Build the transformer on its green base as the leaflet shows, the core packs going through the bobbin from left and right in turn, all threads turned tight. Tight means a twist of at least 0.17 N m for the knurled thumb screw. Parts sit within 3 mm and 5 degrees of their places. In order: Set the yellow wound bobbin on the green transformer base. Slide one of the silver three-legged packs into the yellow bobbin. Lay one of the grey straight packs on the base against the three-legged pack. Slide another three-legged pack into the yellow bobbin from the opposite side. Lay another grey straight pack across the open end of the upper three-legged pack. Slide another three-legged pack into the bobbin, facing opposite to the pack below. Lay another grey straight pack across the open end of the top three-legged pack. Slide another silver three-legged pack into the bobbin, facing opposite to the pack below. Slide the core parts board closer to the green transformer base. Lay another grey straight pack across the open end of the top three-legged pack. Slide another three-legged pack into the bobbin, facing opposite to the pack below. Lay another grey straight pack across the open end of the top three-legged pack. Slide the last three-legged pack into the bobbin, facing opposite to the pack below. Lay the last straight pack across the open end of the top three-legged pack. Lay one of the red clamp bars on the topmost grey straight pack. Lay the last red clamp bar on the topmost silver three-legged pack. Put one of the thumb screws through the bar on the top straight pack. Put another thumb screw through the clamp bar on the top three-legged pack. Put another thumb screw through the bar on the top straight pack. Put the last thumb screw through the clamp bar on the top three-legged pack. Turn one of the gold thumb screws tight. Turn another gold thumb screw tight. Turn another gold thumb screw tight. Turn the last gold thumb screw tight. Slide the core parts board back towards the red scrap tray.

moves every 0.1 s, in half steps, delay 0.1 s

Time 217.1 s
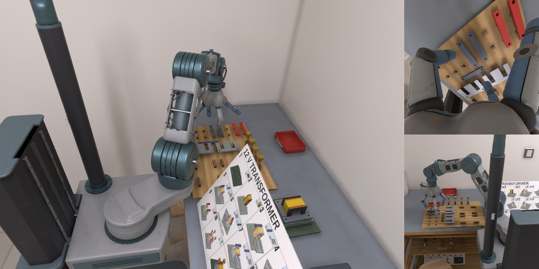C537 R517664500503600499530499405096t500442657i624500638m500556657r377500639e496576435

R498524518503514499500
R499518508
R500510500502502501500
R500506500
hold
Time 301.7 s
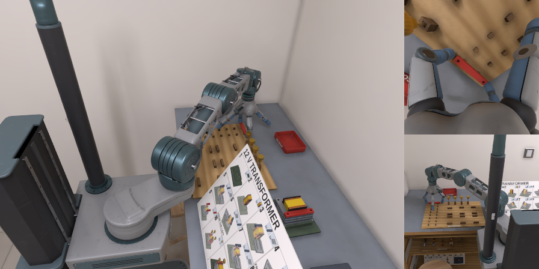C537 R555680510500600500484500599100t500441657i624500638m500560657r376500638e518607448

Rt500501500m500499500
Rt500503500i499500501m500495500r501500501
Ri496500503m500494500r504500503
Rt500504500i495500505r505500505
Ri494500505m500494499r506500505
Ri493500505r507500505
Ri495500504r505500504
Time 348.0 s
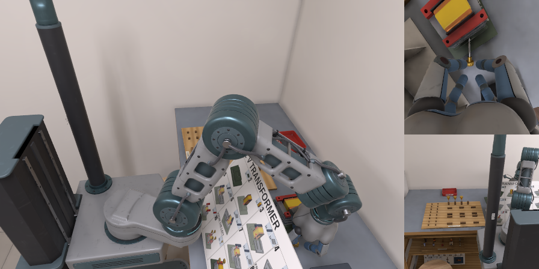C537 R578669359502597523539521411033t500474657i526500658m500526658r474500658e517567351

R495510502
R497508503
R497506501
R497506501
R498504499
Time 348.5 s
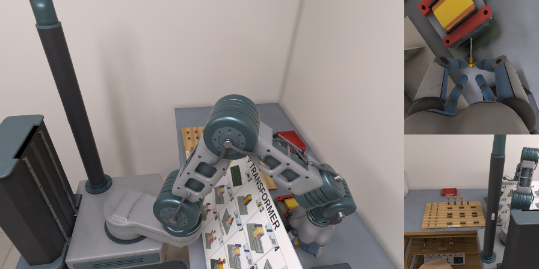C537 R577672359501597523539521411033t500474657i526500658m500526658r474500658e518568351

R498502499
hold
R500500500
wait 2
R501510503
R501518504
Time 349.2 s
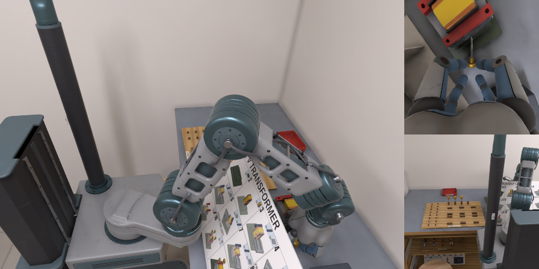C537 R576672359501597523539521410033t500474657i526500658m500526658r474500658e518568351

R500524506
R499526508
R499526508501498498500
R500524506
R501518504
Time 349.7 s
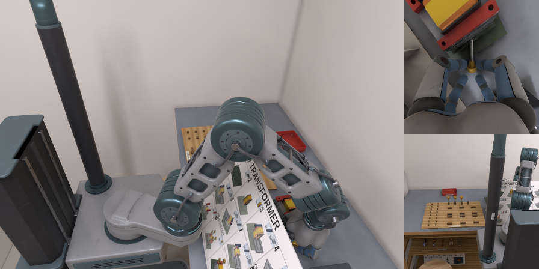C537 R576679361502597524540521411033t500474657i526500658m500526658r474500658e521569351

R501512503
hold
hold
hold
Rt500512500i488500500m500488500r512500500
hold
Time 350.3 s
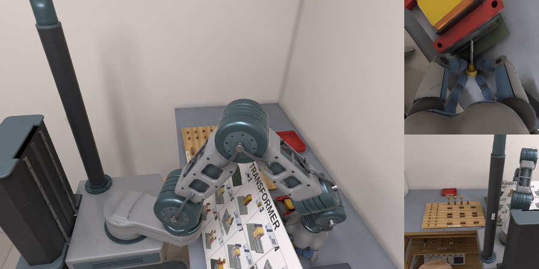C537 R577681361502597524540521411033t500474657i526500658m500526658r474500658e523570351

Rt500509500i491500500m500491500r509500500
Rt500500498i496500497m500496497r503500497
Rt500502496i493500494m500493494r506500494
Ri493500495r506500495
Ri494500497m500494497r505500497
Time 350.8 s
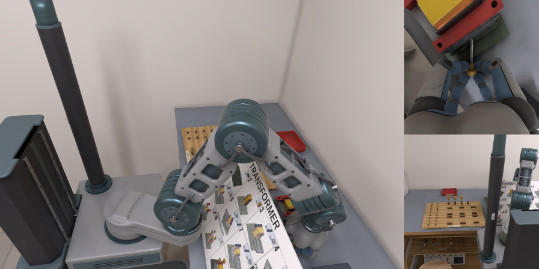C537 R577681361502597524540521411020t500480657i519500658m500519658r481500657e523570351

Rm500495498
hold
Rt500503499
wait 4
R500498500
R499492497
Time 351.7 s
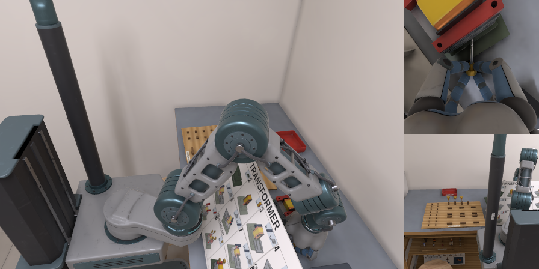C537 R577681361502597524540521411020t500480656i519500657m500519657r481500656e523570351

R499484496
R498476495i494499497r504499499
R500472494
R500472494
R500476494i494499497r504499498
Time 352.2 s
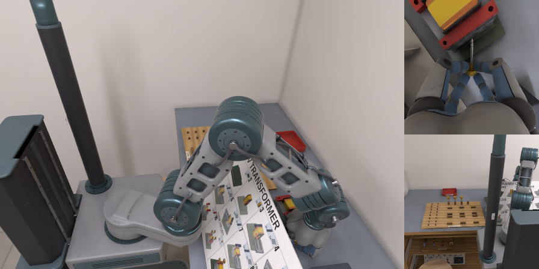C537 R576676360502597524540521411020t500480656i519500657m500519657r481500657e520568351

R499484496
R499492497i494499497r504499498
Ri494499497r504499498
R500498500i494499497r504499498
Ri494499497r504498498
Ri494498497r504498498
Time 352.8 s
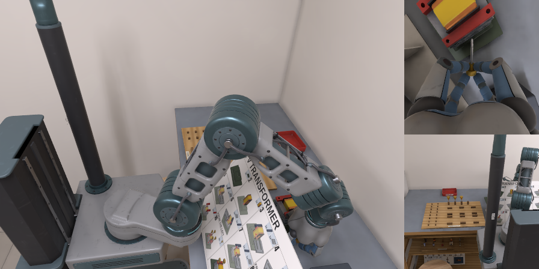C537 R576673359502597524540521411020t500480656i519500657m500519657r481500657e518568351

R500498500i494498497r504498498
R500490500i494498497r504498499
R500478500i494498497r504498499
R500458500i494498497r504498498e478492496
R501440503500502500500i494498497r504498498
R509438512499506502500i494498497m501496498r504498498
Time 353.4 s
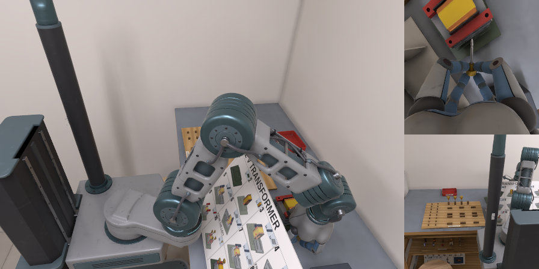C537 R576667360502597524540521411020t500480656i519500657m500519657r481500657e514566351

R520446526496512505500i494498497r504498498
R537460551494524511500i494498497r504498498
R547472576491536514500i494498497r504498498
R549486596488546515500t500504498i494498497r504498498
R543496606486550516500i494498497r504498498
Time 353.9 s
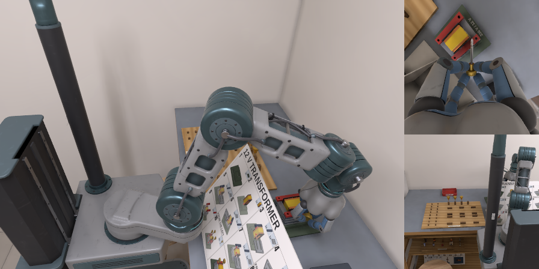C537 R583656369499598519523519405020t500480656i519500656m500519657r481500656e517567358

R535504612486552514500i494498497m501496498r504498498
R525512615485552512500i494498498r504498499
R514522615483552511500i494498497r504498499
R504530614483550511500i494498497r504498499
R497540609484548509500i494498497m501496498r504498498
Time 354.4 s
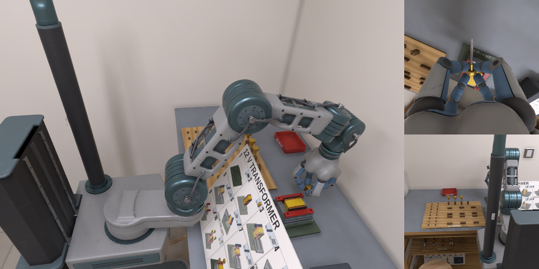C537 R591658398492599508475506403020t500480656i519500657m500519657r481500657e529572379

R489550602485546507500i494498497m501496498r504498498
R483560585486538504500i494498497m501496498r504498498
R482566564490526503500i494498497m501496498r504498498
R487564536496514501500i494498497m501496498r504498498
R495556513498506499500i494498497m501496498r504498498
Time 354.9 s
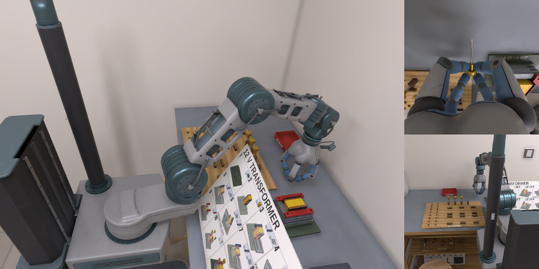C537 R588673423486599498441491420020t500481656i519500656m500519656r481500657e535582400

R499538502i494498497m501496498r504498498
R500522500i494498498m501496499r504498499
R500512500i494498498m501496499r504498499
Ri494498498m501496499r504497499
R500502500i494498497m501496498r504497498
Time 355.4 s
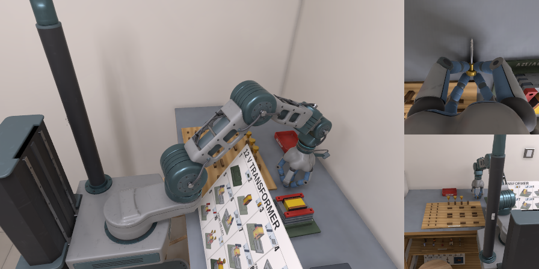C537 R587681424487599498440490421020t500481656i519500657m500519657r481500657e537584401

Ri494497497m501496498r504497498
Ri494497497m501496498r504497498
Ri494497497m501496498r504497498
Ri494497497m501496498r504497498
Ri494497497m501496498r504497498
Ri494497497m501496498r504497498
Rt500502499i497499498m500498499r502499499
Rt500499500i500500501m500500501r500500501
Rt500498500i502500500m500502500r498500500
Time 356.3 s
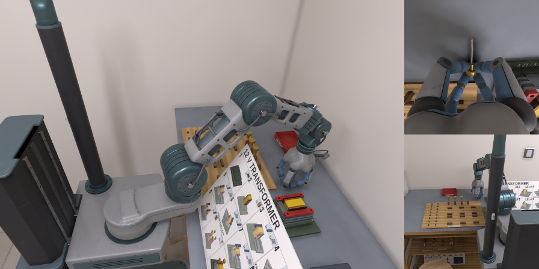C537 R587682424487599498440490420020t500480656i519500656m500519657r481500657e537584401

Rt500496500i504500500m500504500r496500500
Rt500491501i510500500m500510500r490500500
Rt500491501i510500500r490500500
Rt500494501
hold
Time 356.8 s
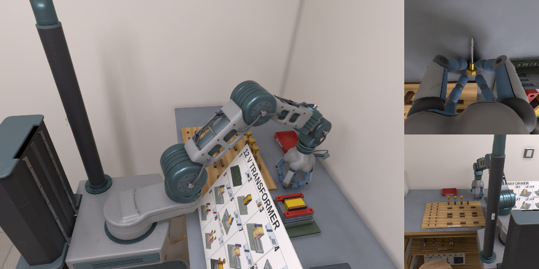C537 R587682424487599498440490420036t500472657i527500657m500527657r473500657e537584401

Rt500499500m500502500
hold
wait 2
R501496498
R501490498
R500482500
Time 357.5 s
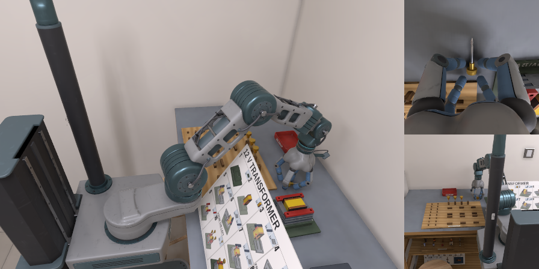C537 R588681424487599498440490420043t500469657i531500657m500531657r469500657e537583401

R500476500
R500476500
R500480500
R500488500
R500494500
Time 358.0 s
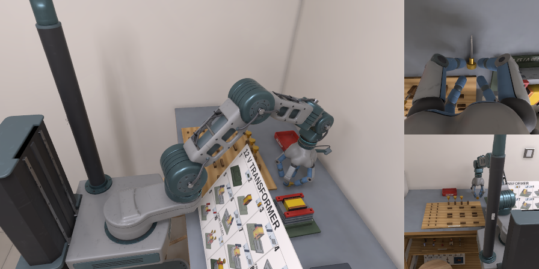C537 R588676424487599498440491420043t500469657i531500657m500531657r469500657e535582400

hold
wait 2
Rt500497501i505500502m500503501r495500502
Rt500482505i527500506m500518505r476500505
Rt500461505i557500502m500541505r443500502
Rt500447501i581500484m500553501r421500486
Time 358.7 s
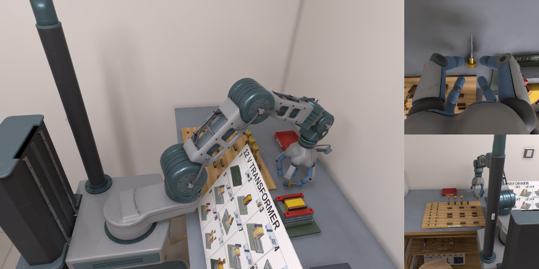C537 R587675424487599498440490420061t500459661i543500661m500539660r458500661e535581400

Rt500458497i562500483m500548496r435500482
Rt500473494i537500483
Ri515500490r483500490
Rt500495498i512500490m500505498r490500492
Ri509500493r491500493
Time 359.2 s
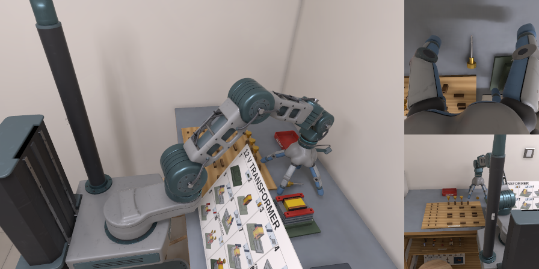C537 R587675424487599498440490420161t500408658i616500645m500593658r383500644e535581400

Rt500512500i507500495m500489499
R500498500
R500494500t500511500m500489500
R500492500t500510499m500489499
R500492500t500511500m500488500
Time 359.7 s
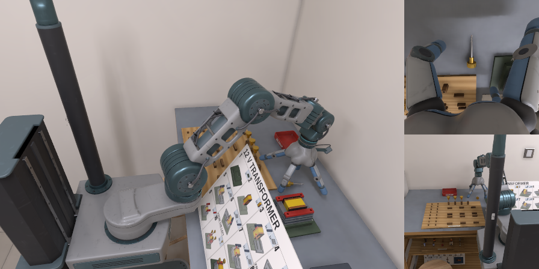C537 R588675424487599498440490420143t500420658i624500638m500582658r376500639e535581400

R500492500t500511500m500489500
R500492500t500512500m500488500
R498492499500496500500t500512500m500488500
R497494501501492498500t500511500m500488500
R498496499503488499500t500512500m500488500
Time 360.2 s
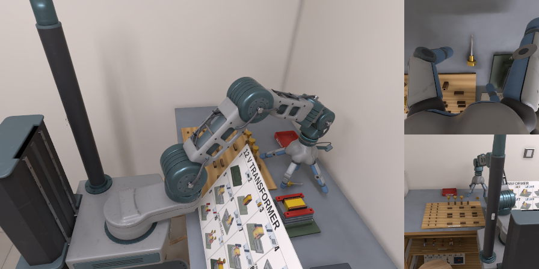C537 R587673424487599498442491419108t500438658i624500638m500564658r376500639e534581400

R500496500503486499500t500512500m500488500
R501496498503484497500t500512500m500488500
R500498500501482496500t500512500m500488500
R498500499501482496500t500512500m500488500e497496490
R497500501503480497500t500513500m500488500
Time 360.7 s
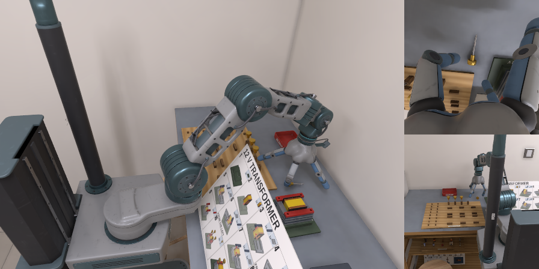C537 R587672424490599498454494412073t500456658i624500638m500548658r376500638e533579399

R498500499503476497500t500513500m500487500
R497500501503474497500t500511500m500487500
R497500501503476497500t500506500m500489500
R498500499503476497500t500503500m500494500
R498502499501476496500t500503499m500496499
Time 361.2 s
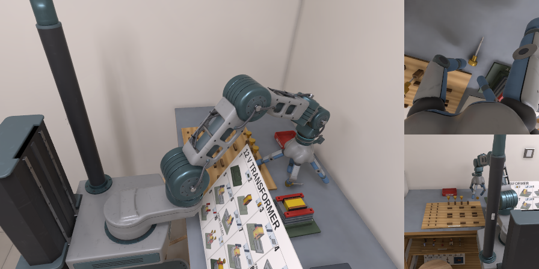C537 R587672424493600499474497404040t500472658i624500638m500530658r376500638e531578397

R498502499501478496500t500501500m500498500
R498500499501480496500
R499502497501482496500m500499500
R500504500501484498500
R499502502501484498500
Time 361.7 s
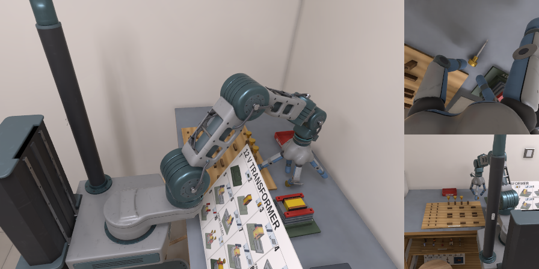C537 R587673424497600499493499400036t500473658i624500638m500528658r376500638e530576396

R497502501501486498500
R498502499501488498500
R500502500501488498500
R500502500501490498500
R498502499501492498500
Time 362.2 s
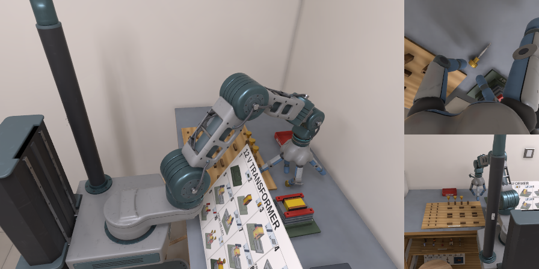C537 R586673424498600500505500400036t500473658i624500638m500528658r376500638e529576396

R498502499501492498500
R500504500501494498500
R500504500500496500500
R501502498500496500500
hold
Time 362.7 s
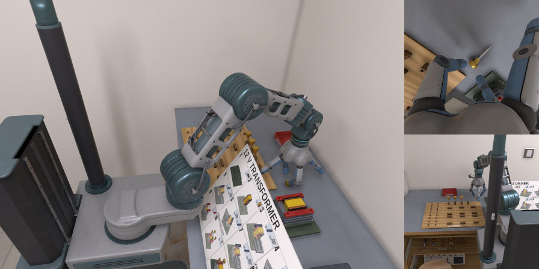C537 R586674424499600500511500401036t500473658i624500638m500528658r376500638e529576396

R500502500500498500500
R500502500500498500500
R500502500
hold
R498502499500498500500
hold
